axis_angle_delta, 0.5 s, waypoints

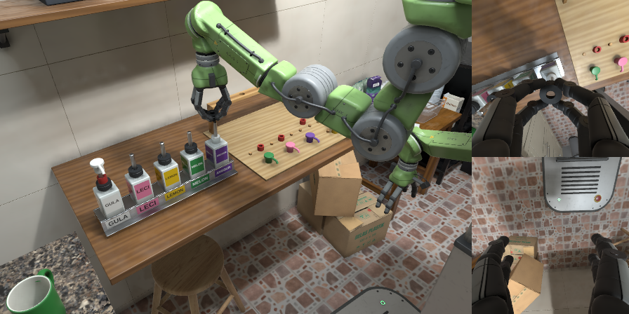R 252 -187 713, 0 0 -100, 0 100 0, 126, tips 18 -74 147, 18 74 147, -18 74 147, -18 -74 147. L 533 385 1119, 0 0 -100, -30 -95 0, 12, tips 20 13 144, 18 -14 144, -18 -10 144, -18 11 144. Base. Camera -244 773 1584, 70 -41 -58, -53 -85 -3

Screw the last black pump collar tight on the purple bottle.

right position: 0.0 0.0 0.0; rotation: 0.25 -0.97 -0.03 0.1
left position: -0.3 -0.2 -0.9; gripper: 0.0; thumb: -0.2 -1.7 -0.9; index: 0.3 2.8 -1.5; middle: 0.3 1.6 -0.8; ring: 0.3 -2.3 -1.3
base: 0.0 0.0 0.0
